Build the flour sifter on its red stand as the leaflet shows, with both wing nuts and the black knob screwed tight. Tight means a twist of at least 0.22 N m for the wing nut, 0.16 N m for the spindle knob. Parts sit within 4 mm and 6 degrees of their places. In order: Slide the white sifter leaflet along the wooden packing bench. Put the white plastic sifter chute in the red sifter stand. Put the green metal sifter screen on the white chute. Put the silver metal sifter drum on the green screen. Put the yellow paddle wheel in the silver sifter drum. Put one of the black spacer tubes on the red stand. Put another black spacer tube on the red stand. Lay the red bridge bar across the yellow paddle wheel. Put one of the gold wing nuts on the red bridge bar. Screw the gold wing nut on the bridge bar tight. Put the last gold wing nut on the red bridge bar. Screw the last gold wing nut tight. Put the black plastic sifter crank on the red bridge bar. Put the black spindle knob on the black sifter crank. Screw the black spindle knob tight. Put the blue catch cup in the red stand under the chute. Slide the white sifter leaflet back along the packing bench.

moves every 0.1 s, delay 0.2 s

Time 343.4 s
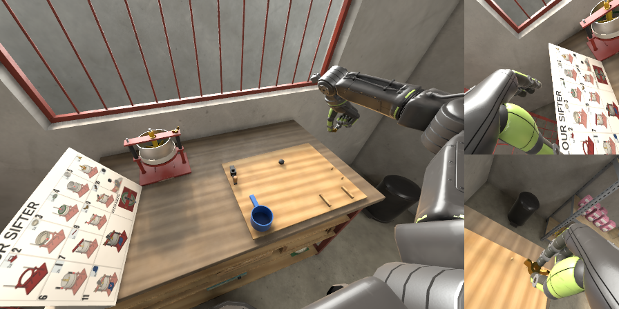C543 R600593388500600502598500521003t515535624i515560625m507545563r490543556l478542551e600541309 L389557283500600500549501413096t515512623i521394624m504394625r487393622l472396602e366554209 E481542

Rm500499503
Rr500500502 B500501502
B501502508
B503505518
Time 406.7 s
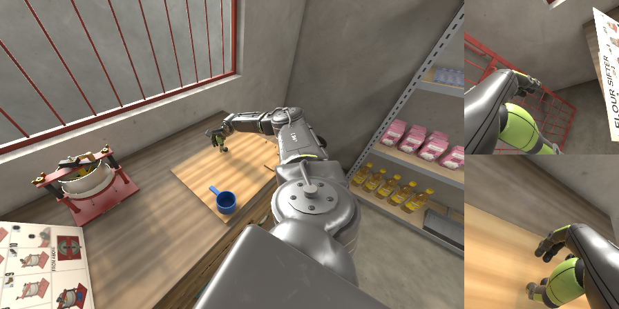C543 R481646424500600499446500584039t515520624i524574625m506574625r490540566l479539560e539567350 L377556206499600500591501458096t515512623i521394624m504394625r487393622l472396602e401553132 E444542

hold
hold
R501500500500500500500
hold
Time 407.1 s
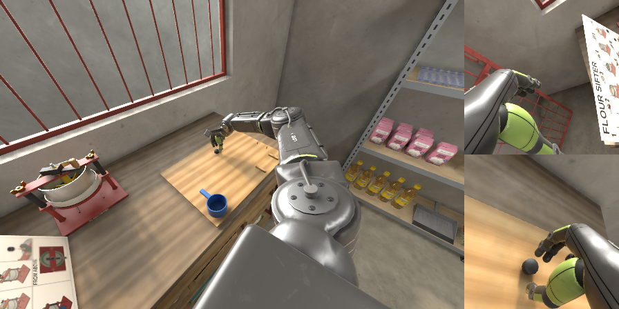C543 R482645425500600500446500584039t515520624i524574625m506574625r490540566l479539560e541567352 L377558206500600500591500459096t515512623i521394624m504394625r487393622l472396602e404554134 E444542

hold
hold
hold
hold
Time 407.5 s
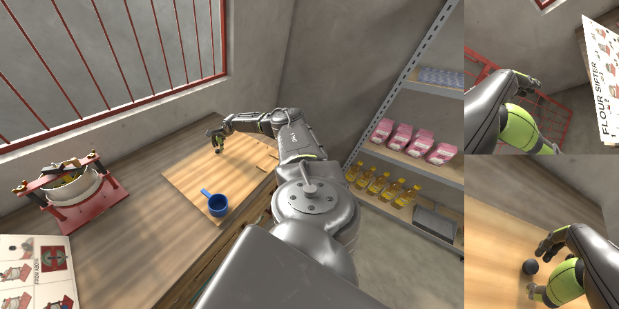C543 R482646425500600500446500584039t515520624i524574625m506574625r490540566l479539560e540567352 L377557206499600500591501458096t515512623i521394624m504394625r487393622l472396602e402554133 E444542

hold
E505500
E524500
E554500
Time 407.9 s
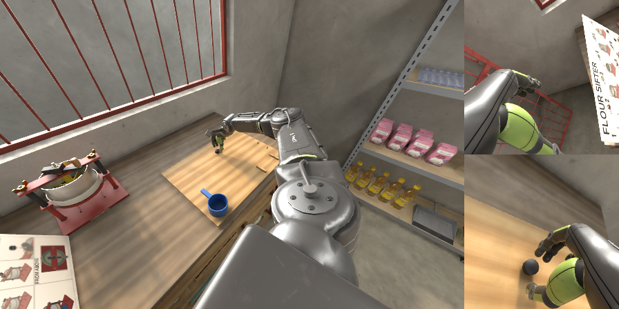C543 R483646425500600500446500584039t515520624i524574625m506574625r490540566l479539560e541567352 L377557207500600500591501458096t515512623i521394624m504394625r487393622l472396602e402554134 E445542

E581500
E592500
E580500
E551500
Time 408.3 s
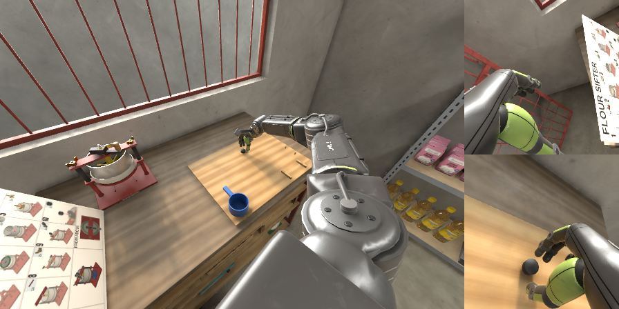C543 R538646422500600500471500596039t515520624i524574625m506574625r490540566l479539560e573567335 L376557241500600500576501435096t515512623i521394624m504394625r487393622l472396602e380554164 E461542

hold
hold
hold
hold
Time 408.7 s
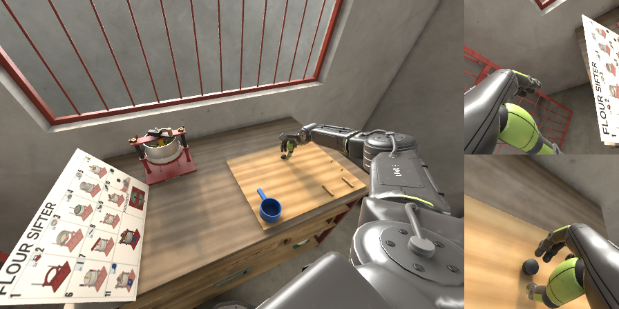C543 R572646412500600500489500599039t515520624i524574625m506574625r490540566l479539560e591567321 L381557262500600500563501422096t515512623i521394624m504394625r487393622l472396602e371554186 E471542

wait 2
R500501502
R499504505
R499508506
R499511505501499500500
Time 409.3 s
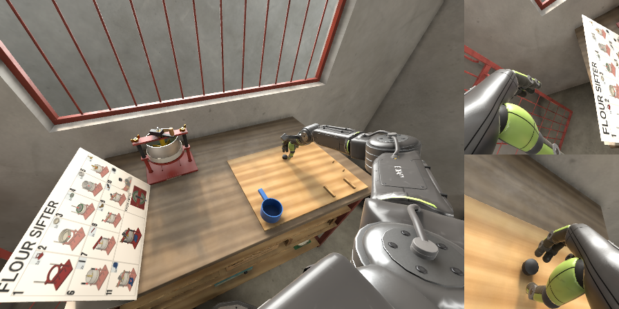C543 R572647413500600500489500599039t515520624i524574625m506574625r490540566l479539560e590568321 L381557263500600500563501422096t515512623i521394624m504394625r487393622l472396602e371554187 E471542

R500511503
R500509500
R500506499
R499503499
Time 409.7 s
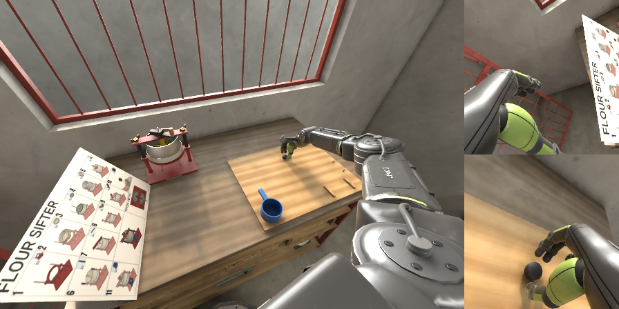C543 R572652415500600500488500599039t515520624i524574625m506574625r490540566l479539560e586572323 L381557263500600500563501422096t515512623i521394624m504394625r487393622l472396602e371554186 E471542

R499501499
hold
hold
Rt500504500i500495500m500496500
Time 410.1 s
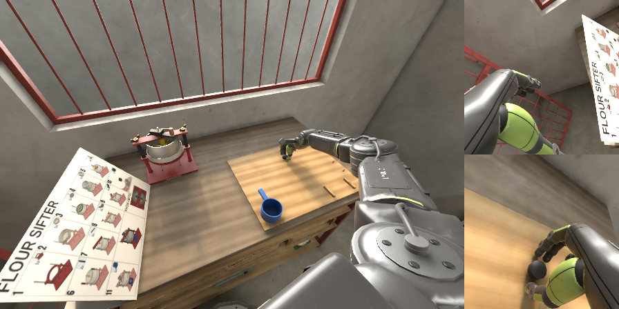C543 R572653415500600500488500599039t515520624i524574625m506574625r490540566l479539560e586573323 L381557263500600500563501422096t515512623i521394624m504394625r487393622l472396602e371554186 E471542

hold
Rt500504500i500495500m500496500
Rt500504500i500495500m500496500
Ri500495500m500496500
Rt500504500i500495500m500496500
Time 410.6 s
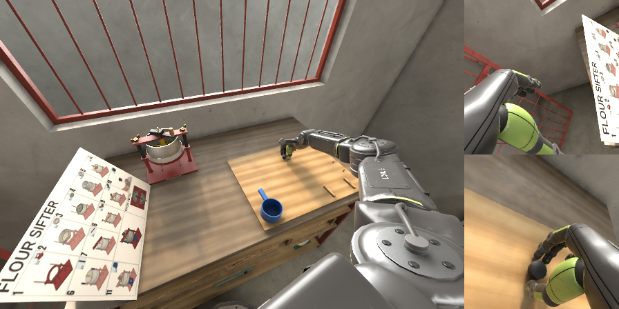C543 R572653415500600500488500599031t515524624i524569625m506570625r490540566l479539560e586573323 L381557263500600500563501422096t515512623i521394624m504394625r487393622l472396602e371554186 E471542

Rt500504500i500495500m500496500
Rt500499500i500499500m500496500
Rm500496500
Rm500495500
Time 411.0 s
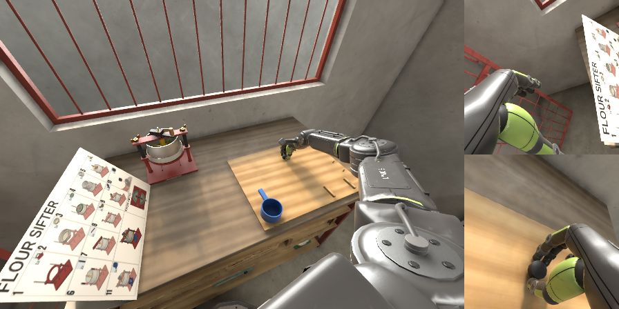C543 R572653415500600500488500599023t515527624i524565626m506565625r490540566l479539560e586573323 L381557263500600500563501422096t515512623i521394624m504394625r487393622l472396602e371554186 E471542

Rt500502500i500499500m500501500
Rt500508499i499496499m500499499r500500499l500500499
Rt500510498i499495499m500498499r500500497l500500497
Rm500497499l501500497
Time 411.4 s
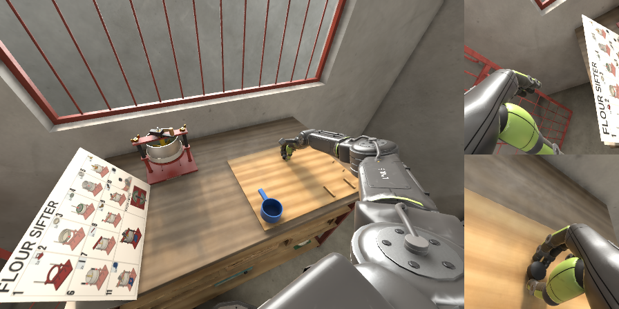C543 R572653415500600500488500599023t515525625i524564626m506563625r490540566l479539560e586573323 L381557263500600500563501422096t515512623i521394624m504394625r487393622l472396602e371554186 E471542

Rt501509498i499494499m500496499r500500497
Rt502510498i499493498m500495498r500500497l501501497
Rt502511497r500500497
Rt502513497i499492498m499494498r500500497l500500498
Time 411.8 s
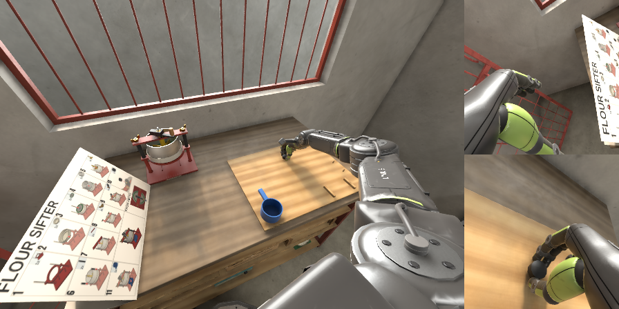C543 R572653415500600500488500599020t515528624i524564626m506562625r490540563l479539557e586573323 L381557263500600500563501422096t515512623i521394624m504394625r487393622l472396602e371554186 E471542

Ri499492498r500500497l500500498
R500497499t502514497m500494498l500500498
R500489499i499491497r500501497l500501498
R500478499t502514496l500501498
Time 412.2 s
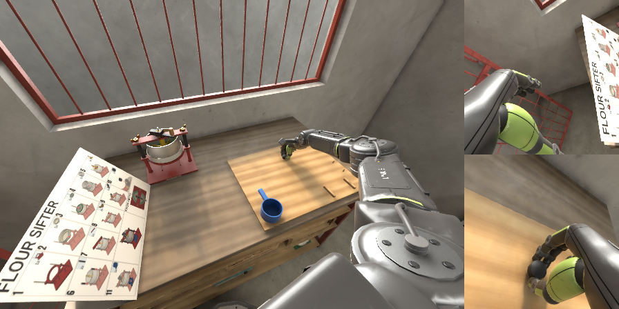C543 R572653415500600500488500599019t515528624i524563626m506561625r490540560l479540554e586573323 L381557263500600500563501422096t515512623i521394624m504394625r487393622l472396602e371554186 E471542

R498466497500496500500
R496458496499491500500t502515496m499494498r499501499l500501499
R494455495499488501500t502516495i498491497m499493497
R493456494500486501500t502517495i498490497r500502499
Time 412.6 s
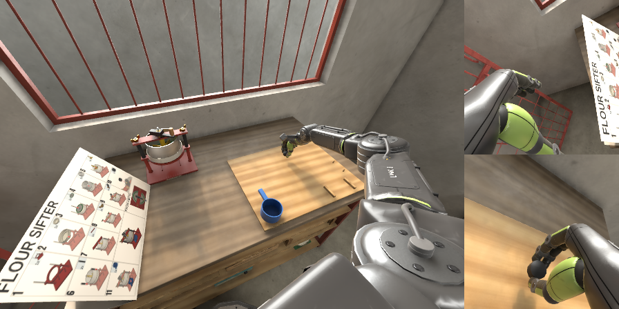C543 R571643414500600500484500599019t515528624i524563626m507561625r490541557l478541552e591567321 L381557263500600500563501422096t515512623i521394624m504394625r487393622l472396602e371554186 E471542

R492457494500485501500
R493458494499485501500
R493457494499485502500e502486501
R493458494499486502500e500487501
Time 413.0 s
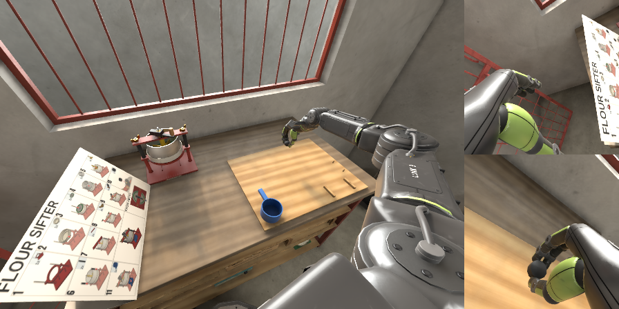C543 R568625413499600500464500593019t515528624i524563626m506561625r490543556l478542551e595562318 L381557263500600500563501422096t515512623i521394624m504394625r487393622l472396602e371554186 E471542

R492458494500486501500
R493458494499485501500
R493457495499485501500
R493460495499486501500
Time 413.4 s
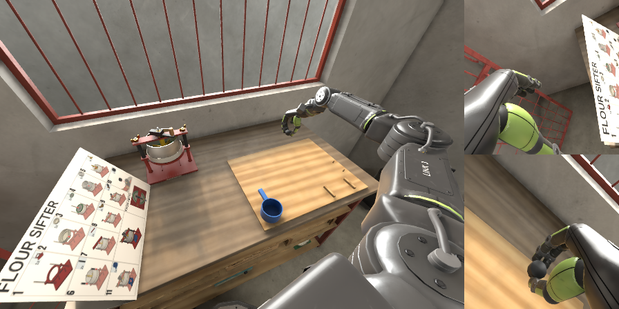C543 R565607410497600498445500583019t515528624i524563626m506561625r490543556l478542551e595557319 L381557263500600500563501422096t515512623i521394624m504394625r487393622l472396602e371554186 E471542

R494467495500489501500
R495475496500492501500
R498486497500496500500
hold
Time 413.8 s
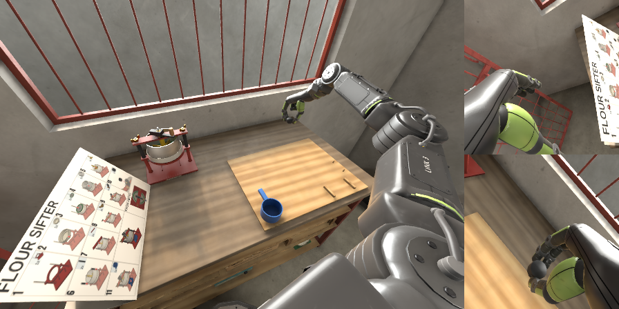C543 R562592409496600497430499572019t515528624i524563626m506561625r490543556l478542551e591554322 L381557263500600500563501422096t515512623i521394624m504394625r487393622l472396602e371554186 E471542

hold
hold
B500500503
B501502512
B502504525
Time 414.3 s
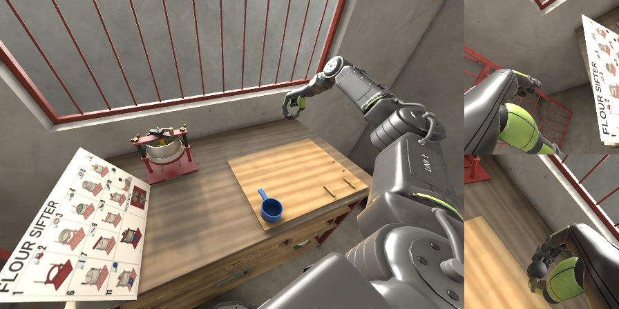C543 R562590408496600497429500570019t515528624i524563626m506561625r490543556l478542551e591553322 L381557263500600500563501422096t515512623i521394624m504394625r487393622l472396602e371554186 E471542

B502506537
B502507549
B503509558
B504510566
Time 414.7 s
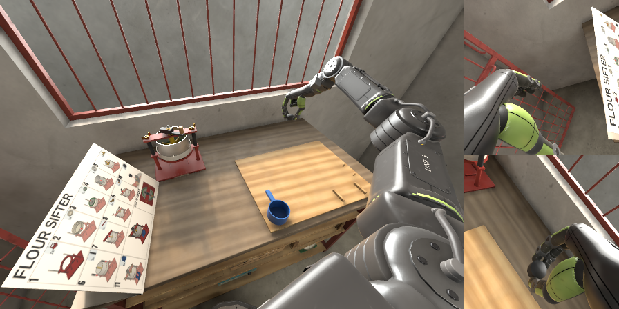C543 R562590408496600497429499570019t515528624i524563626m506561625r490543556l478542551e588553323 L380557263500600500563500422096t515512623i521394624m504394625r487393622l472396602e371554183 E471542

B504511572
B504511577
B504512577
B504512575
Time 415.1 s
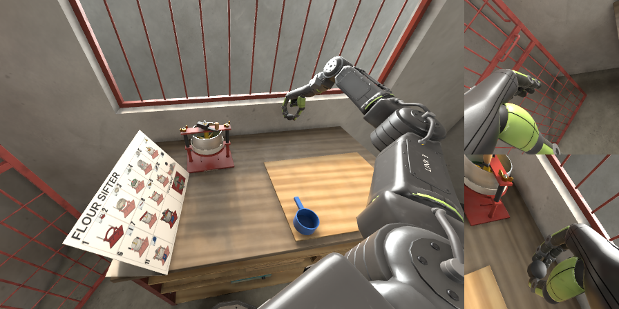C543 R562590408496600497429500570019t515528624i524563626m506561625r490543556l478542551e587553324 L381557263500600500563500422096t515512623i521394624m504394625r487393622l472396602e371554182 E471542

B504511571
B503510566
B503508556
B503507547
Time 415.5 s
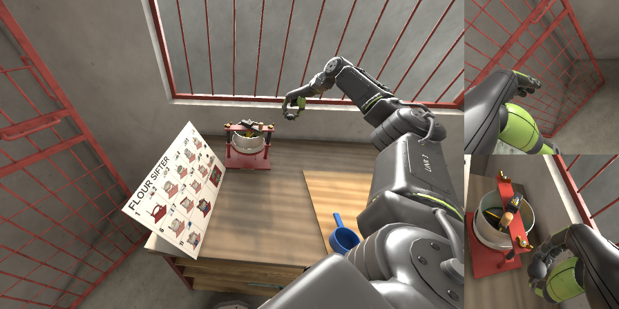C543 R562590408496600497429500570019t515528624i524563626m506561625r490543556l478542551e591553322 L381557263500600500563501422096t515512623i521394624m504394625r487393622l472396602e371554186 E471542

Rt503517495i498489496 B502505536
B501503523
B501502510
hold
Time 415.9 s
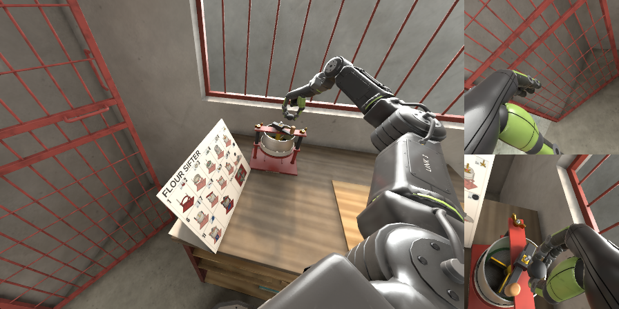C543 R562590408497600497429500570018t515528624i524563625m506561625r490543556l478542551e591553322 L381557263500600501563501422096t515512623i521394624m504394625r487393622l472396602e372554185 E471542

hold
hold
hold
hold
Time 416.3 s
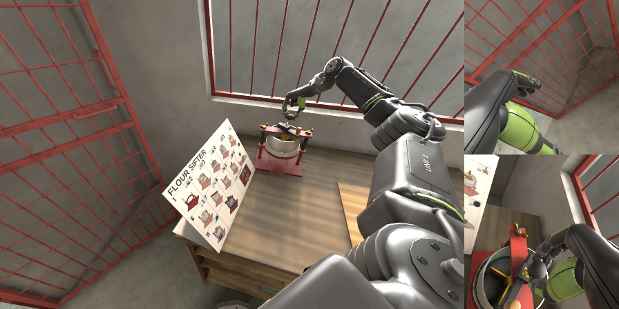C543 R562590408496600497429500570018t515528624i524563625m506561625r490543556l478542551e591553322 L381557263500600500563501422096t515512623i521394624m504394625r487393622l472396602e371554186 E471542

E494500
E472500
E439500
E406500
E383500
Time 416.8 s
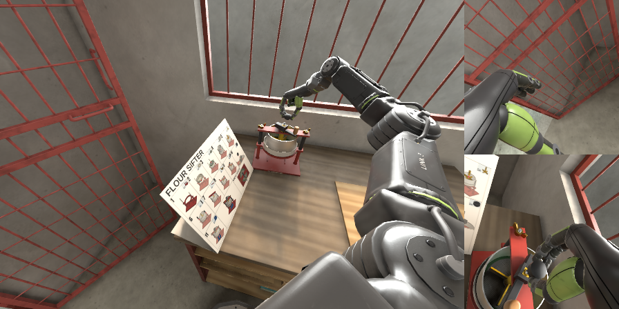C543 R551590412496600497425500566018t515528624i524563625m506561625r490543556l478542551e585553327 L379557256500600500567501426096t515512623i521394624m504394625r487393622l472396602e374554179 E468542

E378500
E391500
E421500
hold
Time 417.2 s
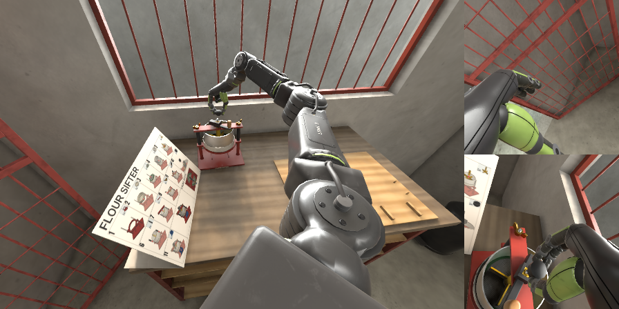C543 R472590417498600495405500530018t515528624i524563625m506561625r490543556l478542551e538553353 L378557205499600500591501460096t515512623i521394624m504394625r487393622l472396602e404554133 E444542

hold
hold
hold
hold
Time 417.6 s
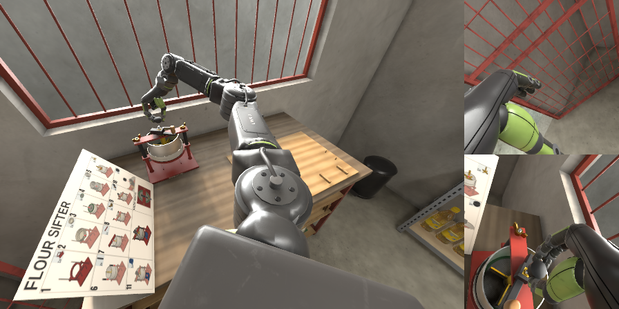C543 R423590404499600495400500503018t515528624i524563625m506561625r490543556l478542551e503553359 L388557174499600500599501485096t515512623i521394624m504394625r487393622l472396602e432554111 E428542

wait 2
R498501500
R495505501501499501500
R495509501
R498510501
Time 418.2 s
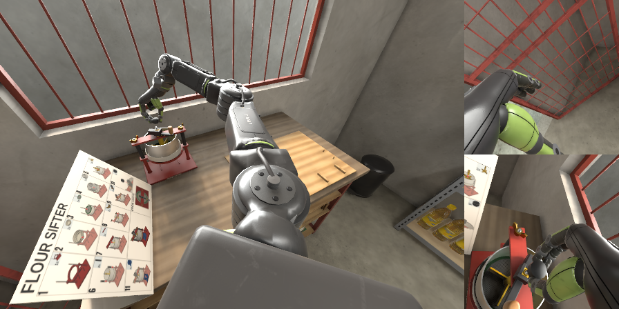C543 R420591403499600496400499502018t515528624i524563625m506561625r490543556l478542551e500554359 L388557173499600500599501486096t515512623i521394624m504394625r487393622l472396602e433554110 E428542

R499506500
hold
hold
hold
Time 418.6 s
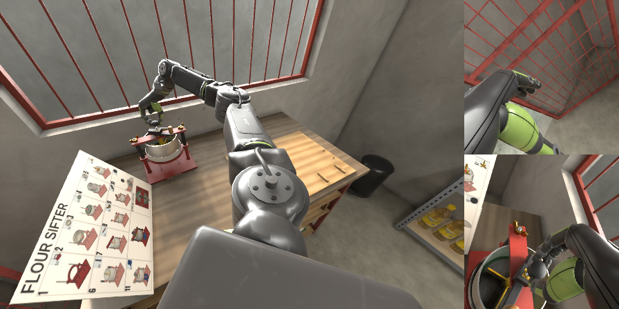C543 R419595404499600496400499502018t515528624i524563625m506561625r490543556l478542551e500555359 L388557173499600500599501486096t515512623i521394624m504394625r487393622l472396602e433554110 E428542

R502499498501499500500
R502500498
R501501498
hold
R501501499
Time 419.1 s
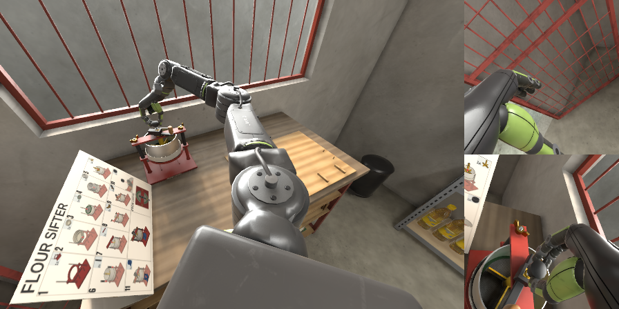C543 R420595404499600497400499501018t515528624i524563625m506561625r490543556l478542551e500555359 L388557173499600500599501486096t515512623i521394624m504394625r487393622l472396602e433554110 E428542

R501503499
R501503499
R501503499
R501502499
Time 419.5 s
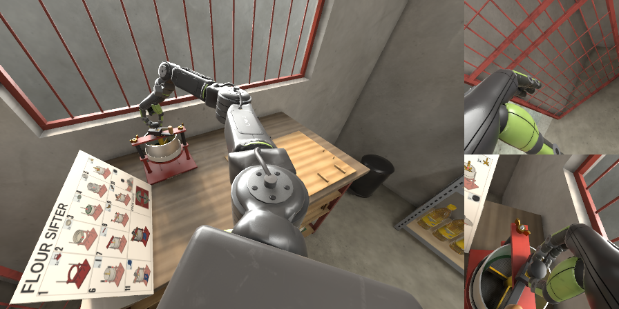C543 R420597404499600497400499501018t515528624i524563625m506561625r490543556l478542551e500556359 L388557173499600500599501486096t515512623i521394624m504394625r487393622l472396602e433554110 E428542

R501501499
R501500499
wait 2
R501499499502516499500
R502498499503533498500
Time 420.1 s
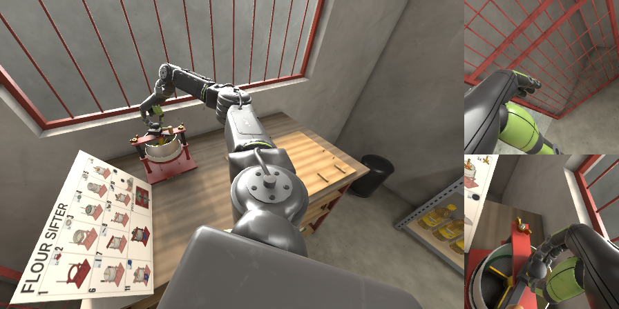C543 R420598404499600497400499501018t515528624i524563625m506560625r490543556l478542551e500556359 L388557173499600500599501486096t515512623i521394624m504394625r487393622l472396602e433554111 E428542

R502497498503540499500t502518495m500495498
R502497499502541500500
R501497499501542500500
R501497499500546500500
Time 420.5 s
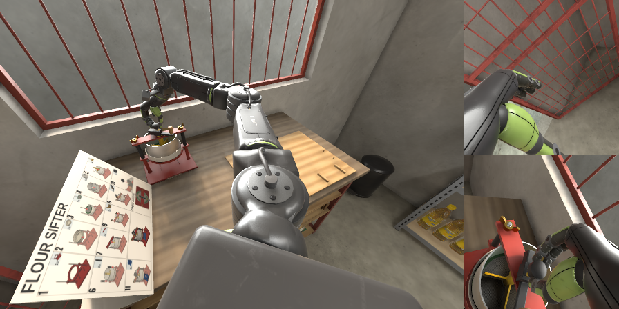C543 R420597404500600500411500545018t514528624i524563625m506561625r490543556l478542551e509555360 L388557173499600500599501486096t515512623i521394624m504394625r487393622l472396602e433554110 E428542

R501497499500549501500e481494498
R501497499500552501500
R501497499500554500500
R501497499500553499500
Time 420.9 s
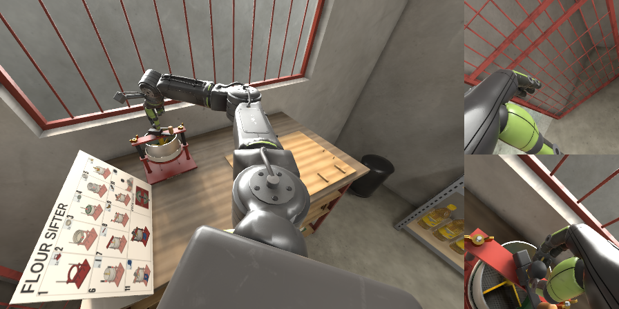C543 R420597404499600500459500591018t514528624i524563625m506561625r490543556l478542551e503553359 L388557173499600500599501486096t515512623i521394624m504394625r487393622l472396602e433554110 E428542

R501497498500553499500
R501497498500550500500e447495482
R500497498500543500500 Le500500500
R500496498500538500500t504514496i498491498m500495498
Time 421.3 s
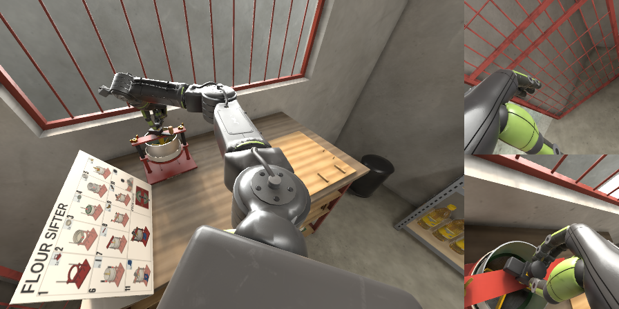C543 R421597404499600500527500596019t513528624i524562625m506561625r490543556l478542551e488553356 L388557173499600500599501486096t515512623i521394624m504394625r487393622l472396602e433554110 E428542

R501497498500524500500t502505499i499497499m500498499
Rt500499500i500501500m500501500
Rt500497500i500503500m500503500
Rt500496500i500505500m500505500
